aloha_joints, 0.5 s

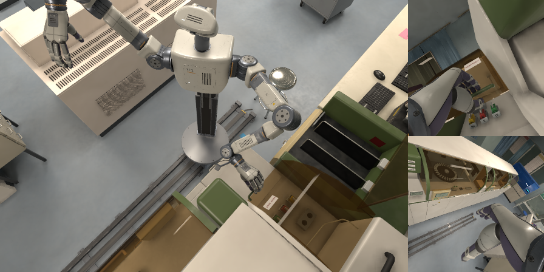R joints 10 136 34 71 129 -100 10, 352 -400 1723, 0 0 -100, 100 0 0, 96, tips 15 -12 123, 21 106 124, 4 106 125, -13 107 122, -28 104 102. L joints 103 36 -139 109 -160 106 -36, 609 345 1201, 55 49 -68, -38 -57 -73, 20, tips 15 -28 124, 21 -63 125, 4 -64 125, -12 -64 122, -28 -65 109. Torso joints 922. Base. Camera 886 158 2374, -40 -8 -91, -17 99 -1
[1.793, 0.629, -2.419, 1.899, -2.789, 1.844, -0.635, 0.21, 0.015, -0.028, 0.124, 0.021, -0.063, 0.125, 0.004, -0.064, 0.125, -0.012, -0.064, 0.122, -0.028, -0.065, 0.109, 0.175, 2.377, 0.601, 1.245, 2.250, -1.754, 0.169, 1.00, 0.015, -0.012, 0.123, 0.021, 0.106, 0.124, 0.004, 0.106, 0.125, -0.013, 0.107, 0.122, -0.028, 0.104, 0.102, 0.922, 0.000, 0.000, 0.000]

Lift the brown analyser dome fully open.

[1.790, 0.627, -2.419, 1.891, -2.790, 1.838, -0.634, 0.06, 0.015, -0.036, 0.124, 0.021, -0.059, 0.126, 0.004, -0.054, 0.125, -0.012, -0.054, 0.122, -0.028, -0.057, 0.109, 0.175, 2.377, 0.601, 1.244, 2.250, -1.754, 0.169, 1.00, 0.015, -0.012, 0.123, 0.021, 0.106, 0.124, 0.004, 0.106, 0.125, -0.013, 0.107, 0.122, -0.028, 0.104, 0.102, 0.922, 0.000, 0.000, 0.000]
